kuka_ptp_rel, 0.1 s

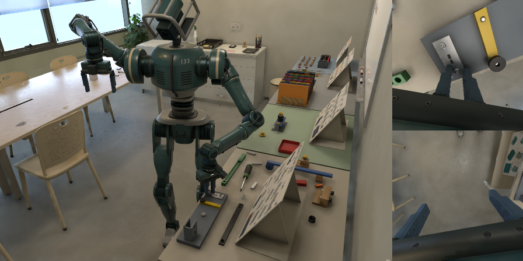R joints -20 138 37 107 -45 84 -142, 389 -253 485, 0 0 -100, 0 100 0, 110. L joints 36 35 -54 86 -132 86 77, 455 219 39, 0 0 -100, 62 -78 0, 21. Torso joints 495. Base. Camera 1547 382 925, -87 -17 -46, -18 98 -3

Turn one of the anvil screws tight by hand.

L: PTP_REL {A1 -0.70, A2 -0.41, A3 1.17, A4 0.04, A5 -0.71, A6 0.56, A7 5.65}
